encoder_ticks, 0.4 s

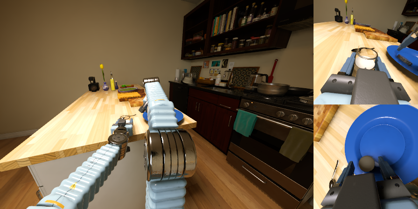R joints 80 -16 25 76 -11 68 33, 279 -631 936, 22 -51 -83, -97 -8 -21, 74. L joints -68 56 3 61 -111 17 103, 390 -499 910, 54 -84 -7, -84 -55 0, 58. Torso joints 242. Camera 10 -88 1189, 39 -86 -32, -91 -41 0
2956,1868,2330,2911,1924,2825,2424,74,1271,2680,2085,2744,784,2239,3226,58,242

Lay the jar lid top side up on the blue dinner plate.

2954,1873,2327,2924,1926,2811,2423,74,1271,2680,2085,2743,783,2239,3226,49,242
